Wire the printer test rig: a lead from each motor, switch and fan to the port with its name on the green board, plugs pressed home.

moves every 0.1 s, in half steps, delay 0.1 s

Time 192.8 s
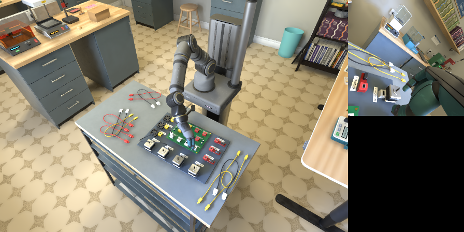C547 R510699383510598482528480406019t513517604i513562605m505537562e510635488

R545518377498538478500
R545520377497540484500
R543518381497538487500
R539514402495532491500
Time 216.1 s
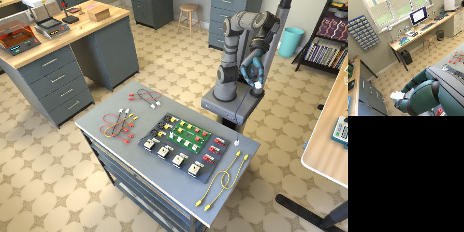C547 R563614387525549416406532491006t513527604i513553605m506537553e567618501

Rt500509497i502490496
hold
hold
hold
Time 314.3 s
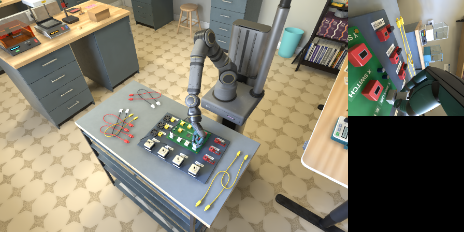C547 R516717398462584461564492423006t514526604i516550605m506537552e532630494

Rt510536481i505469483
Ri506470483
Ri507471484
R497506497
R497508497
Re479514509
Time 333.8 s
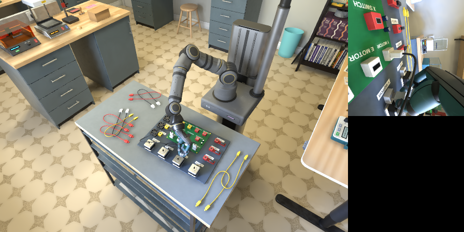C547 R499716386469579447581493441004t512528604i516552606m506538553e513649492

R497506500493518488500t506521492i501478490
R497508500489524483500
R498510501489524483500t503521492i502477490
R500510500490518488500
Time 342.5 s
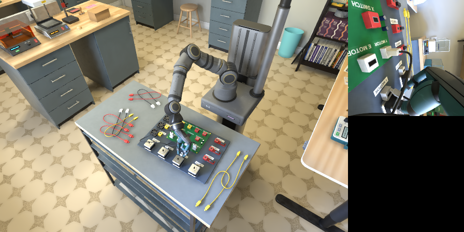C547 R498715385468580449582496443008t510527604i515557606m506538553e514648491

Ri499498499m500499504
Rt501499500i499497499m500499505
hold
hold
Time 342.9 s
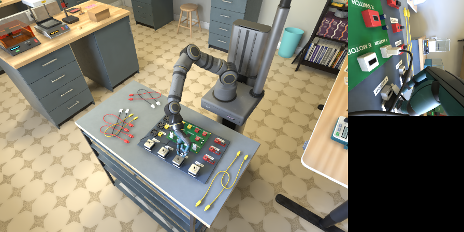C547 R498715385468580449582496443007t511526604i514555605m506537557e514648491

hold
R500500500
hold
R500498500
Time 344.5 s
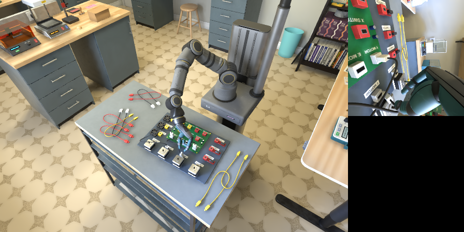C547 R500708388468580449582496443008t513525604i513554605m505537562e517643494

R502478506t500492501i500508500
R505466509i500507500
R506460511t500494500
R506460511
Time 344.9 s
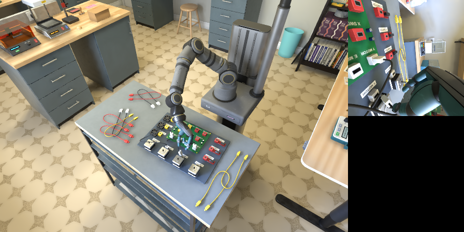C547 R501704389468580449582496443017t513519605i513560605m505537562e519642495

R503468510
R502480506
hold
hold
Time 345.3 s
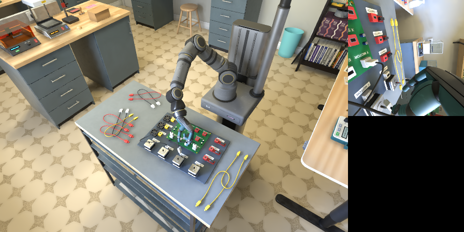C547 R501698390468580449582496443019t512517605i513561605m505537562e521639497

hold
hold
hold
hold
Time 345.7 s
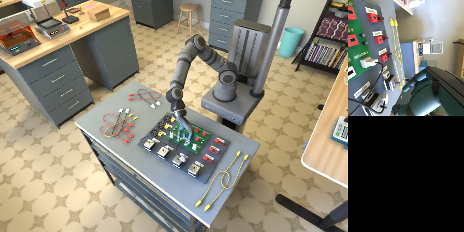C547 R501698390468580449582496443019t512517605i513561605m505537562e521639497

hold
hold
hold
hold
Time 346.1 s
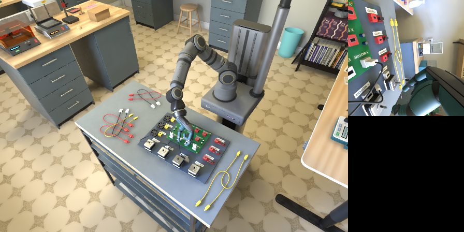C547 R501698390468580449582496443019t512517605i513561605m505537562e521639497

hold
R500494497503506497500
R501490494508512494500
R500484490514524491500
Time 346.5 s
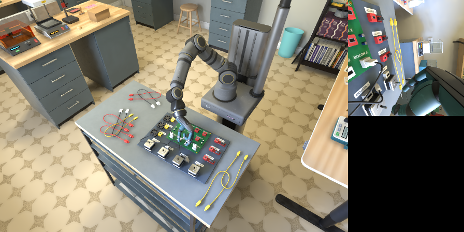C547 R501698390468581450581496442019t512517605i513561605m505537562e522638497

R500484487518532488500
R500484484519536485500
R500490484519538482500
R499494486519538482500
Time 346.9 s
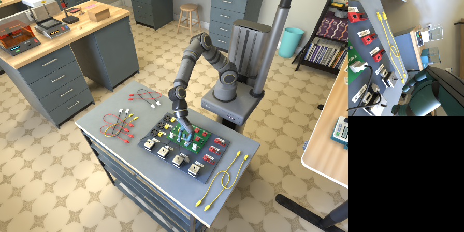C547 R501696388467588465569497427019t512517605i513561605m505537562e527633491

R499496486518540481500
R499498486518540481500
R499498486516540479500
R497498487515538477500
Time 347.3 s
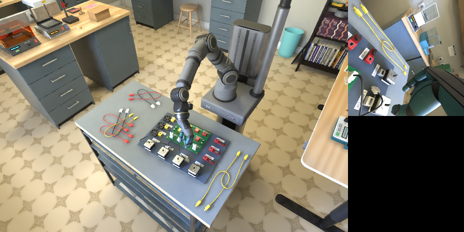C547 R502696386473595485546499411019t512517605i513561605m505537562e533631483

R497498487512538477500
R497500487511540476500
R497500487508540475500
R496502488507540474500
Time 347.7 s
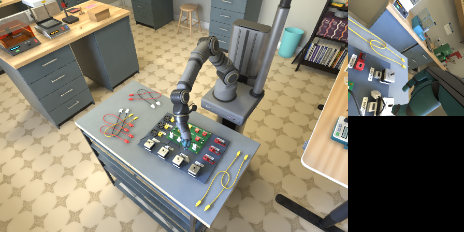C547 R502696384486599498523501403019t512517605i513561605m505537562e535631478

R496506488505538475500
R496518488505538475500
R496532488503538475500
R497544490501540473500
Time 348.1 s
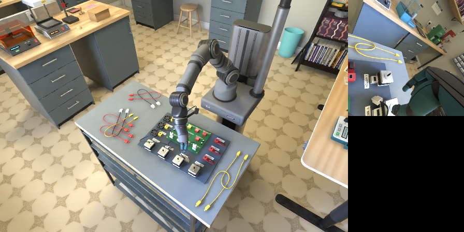C547 R501698382499600502503502400019t512517605i513561605m505537562e535632475

R495548491500538474500
R498542491499532480500
R496532495499522486500
R499518498499512493500
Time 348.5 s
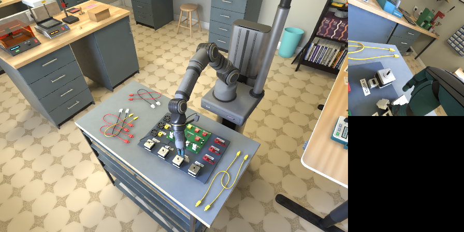C547 R501705381514599501481504402019t512517605i513561605m505537562e533635472

hold
hold
hold
R503510500
R507522502501498502500
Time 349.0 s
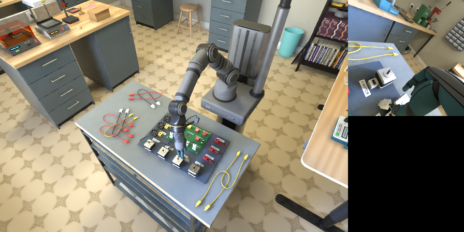C547 R501707380517599500478504403019t512517605i513561605m505537562e533636471

R510540502503498503500
R511548504502498506500
R510548502501498504500
R506540501
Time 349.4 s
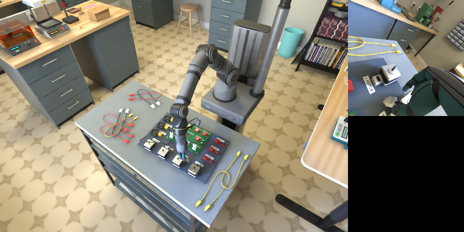C547 R503713381515599502479505402019t512517605i513561605m505537562e532636471

R503530500
R500520500
hold
R498504501
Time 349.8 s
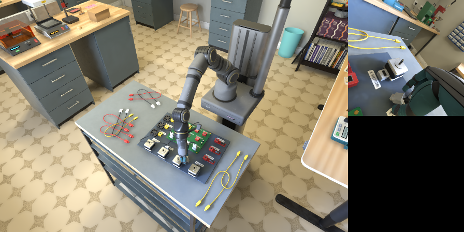C547 R504719381514599502479505402019t512517605i513561605m505537562e531638470

hold
hold
hold
Rt500504500i500497500
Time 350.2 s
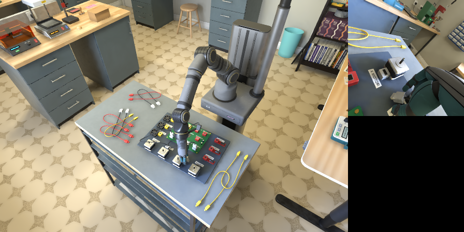C547 R504720381514599502479505402019t512517605i513561605m505537562e531638469

Rt500506500i500495500
Rt500506500i500495500
Rt500505500i500495500
Rt500505500i500495500
Rt500504500i500495500
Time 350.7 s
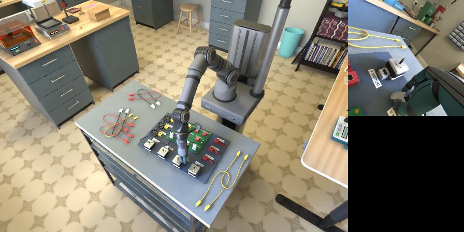C547 R504720381514599502479505402011t513523605i513556606m505537562e531638469

Rt500505500i500494500
Rt500501499i500498499
Rt501506498i501493498m500500499
Rt501511496i502489496m500500497
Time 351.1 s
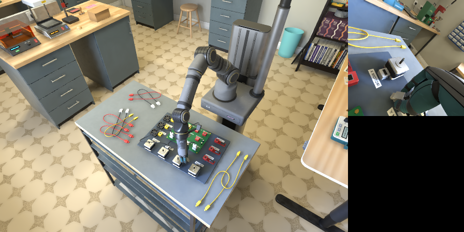C547 R504720381514599502479505402007t513525605i513553606m505537562e531638469

R500498500t501514495i502487495
R500492500t501513496
R500482500t501513496m500500497
R501464504
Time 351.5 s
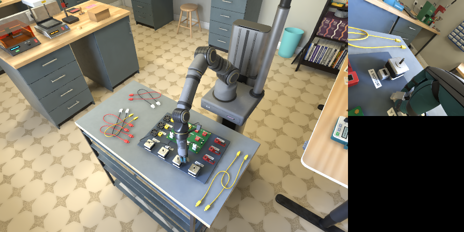C547 R504719381514599502479505402005t513526604i513552605m505537560e531638470

R503450507
R506446511i502488496m500500497
R506454511
R503470507
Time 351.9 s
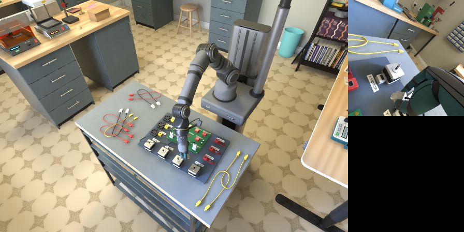C547 R504712382514599502479504402006t513526604i513551605m505537557e534635472

Rm500500498
hold
hold
R497488500500492500500m500501498
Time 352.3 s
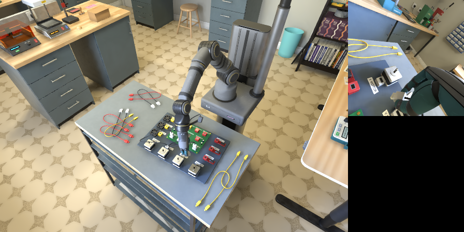C547 R505708383514599502479505402006t513526604i513552605m505537554e535633473

R496476501500484503500
R494460502499472506500
R494448502498464507500
R493442503496458508500
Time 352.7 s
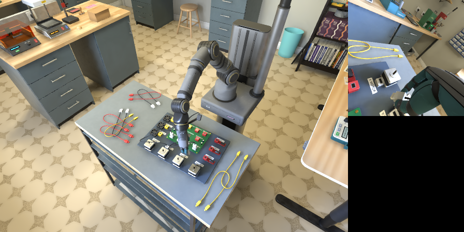C547 R504704383511599503490504401006t513526604i513552605m505538552e534634474

R493442503496454511500
R494450505496454514500
R494460505494456515500
R494476505494458518500
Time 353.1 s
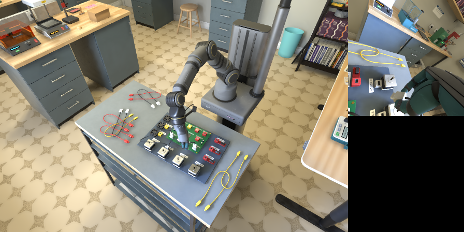C547 R503695383505600503514502401006t513526604i513552605m505538552e532634475

R494490505492458519500
R494502505489460522500
R494506505486462521500
R495508507483464524500
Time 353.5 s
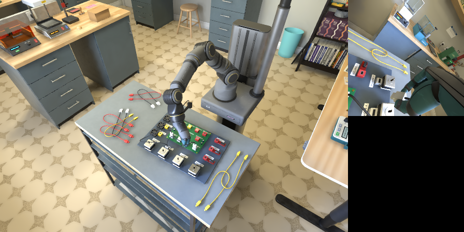C547 R502692384493600498539501408006t513526604i513552605m505538552e530636476

R497510505482464525500
R495514507480466526500
R495518507479466525500
R495524507478468523500
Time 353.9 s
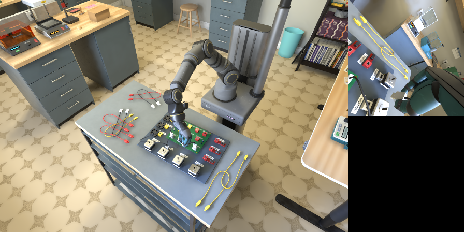C547 R500694384478596482561499420006t513526604i513552605m505538552e528635481

R495530507475468523500
R493536508474470521500
R493540508474470521500
R495548507479476515500t503514496
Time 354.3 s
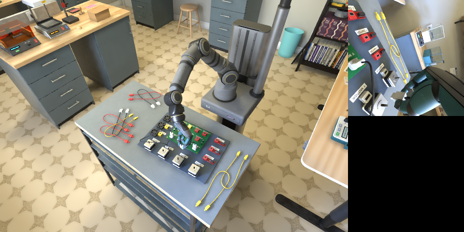C547 R499700385471588462575497434006t513526604i513552605m505538552e523638487

R498554504483482511500
R498552501
R500542500
R500524500
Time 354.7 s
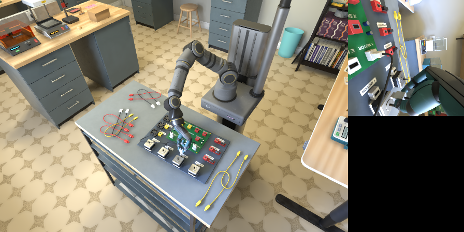C547 R499708385470582452582496442006t514527604i513552605m505538552e518643490

hold
R498502501
Rt500513496
hold
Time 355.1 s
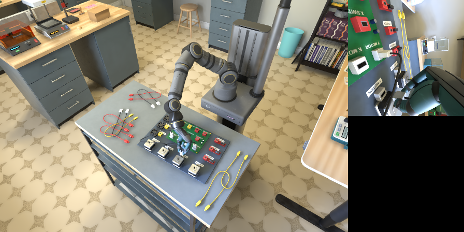C547 R499711385470582451582496442006t514527604i513552605m505538552e517645490

hold
R500504500503500500500
R500508500506498501500
R499514498507498499500
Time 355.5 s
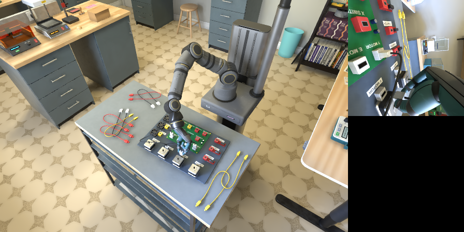C547 R499711385469582452582496442006t513527604i513552605m505538552e517645490

R499518498507498499500
R499518498506498501500
R500516500
R500512500
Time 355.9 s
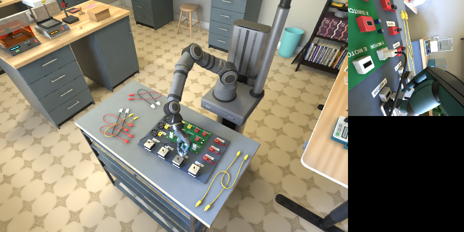C547 R499714385470584455582499443006t513527604i513552605m505538552e517645487

R500510500502500499500
R498508501
hold
hold
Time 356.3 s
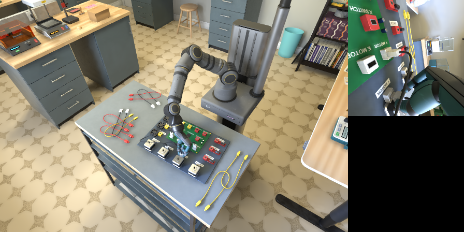C547 R499716385470585455583499444006t513527604i513552605m505538552e516646486

hold
R500504500499502498500t502515495i502485495
Rt502520493i503481493
R502504499497504497500t503521492i504480492
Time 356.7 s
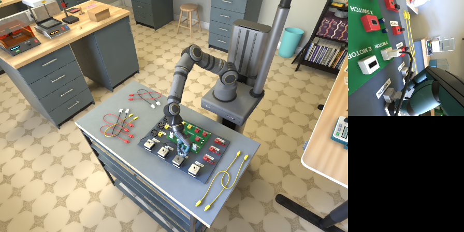C547 R499716385470585455582499443006t513527604i513552605m505538552e516646487

R500504500
R499504498499504498500i502479491
Rt503519493i493481492
hold
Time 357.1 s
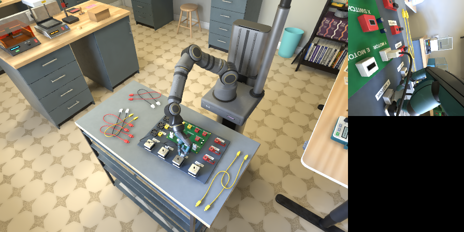C547 R499716385471584455581497442002t510530603i523551605m505538552e516647487

Ri502478491
R499502498
hold
hold
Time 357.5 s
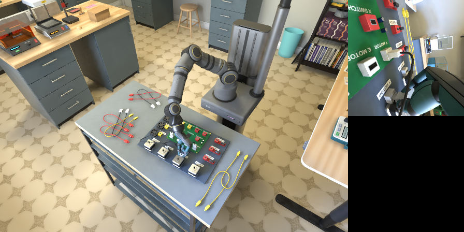C547 R499717385470584455581497441005t510528604i513552605m505538552e516647487

R499502498497504497500
R497504500495510494500
R497506500494514492500
R497506500494514492500
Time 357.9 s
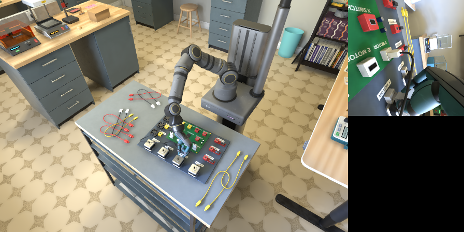C547 R499717385471584455579495439005t510528604i513552605m505538552e515647488

R497508500494512492500
R497508500497510493500
R497508500
hold
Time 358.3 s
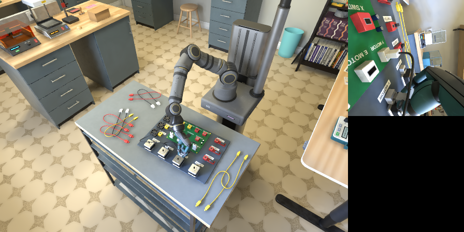C547 R499717386471584454574489434005t509528604i513552605m505538552e514648490

hold
R499506498499502498500
R499508498497504500500
R497508500496506501500
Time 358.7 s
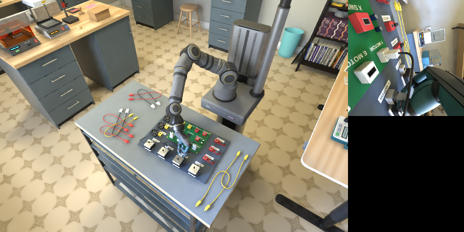C547 R499717386471584454573489433005t508528604i513552605m505538552e514648490

R498508501496508501500
R500506500497516500500
R499506498497528500500
hold
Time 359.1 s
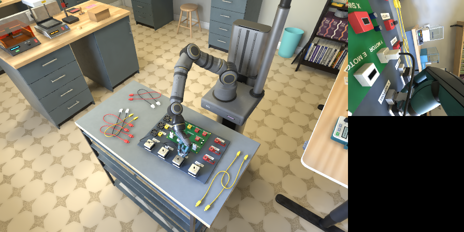C547 R499717386468583454568487428004t508528604i513552605m505538552e515647492

R497508500500498500500
R494508499500474500500
R493508501500460500500
R493506501500474500500
